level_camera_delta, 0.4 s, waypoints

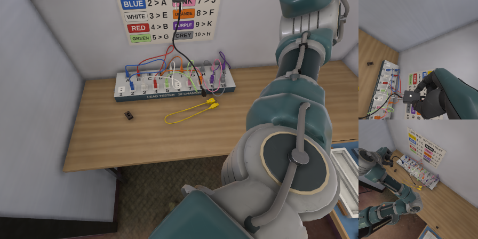R -2 133 412, 17 91 38, -92 0 39, 2, tips 12 35 124, 18 61 125, 6 45 63, -10 43 56, -22 41 51. Base. Head -45 57. Camera 696, 0 84 54, 100 0 0

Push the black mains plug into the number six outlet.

R401540458476478508498t508524491i503474488m500500500r500500500l501499501 B500500500
